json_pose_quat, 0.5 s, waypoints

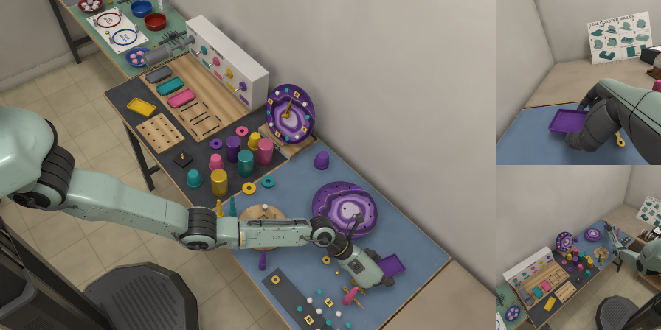R 728 -547 53, 67 -21 -72, -29 -96 0, 33, tips 20 20 148, 20 92 150, 8 52 80, -13 49 71. Base. Camera 134 -613 1210, 36 44 -82, 78 -62 1
{"arm": {"position": [0.728, -0.547, 0.053], "rotation": [0.058, 0.916, -0.137, 0.373], "gripper": 0.033, "thumb": [0.020, 0.020, 0.148], "index": [0.020, 0.092, 0.150], "middle": [0.008, 0.052, 0.080], "ring": [-0.013, 0.049, 0.071]}, "base": [0.000, 0.000, 0.000]}

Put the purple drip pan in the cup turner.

{"arm": {"position": [0.743, -0.427, 0.095], "rotation": [0.066, 0.934, -0.106, 0.334], "gripper": 0.018, "thumb": [0.021, 0.036, 0.146], "index": [0.022, 0.076, 0.147], "middle": [0.008, 0.053, 0.077], "ring": [-0.013, 0.051, 0.067]}, "base": [0.000, 0.000, -0.001]}
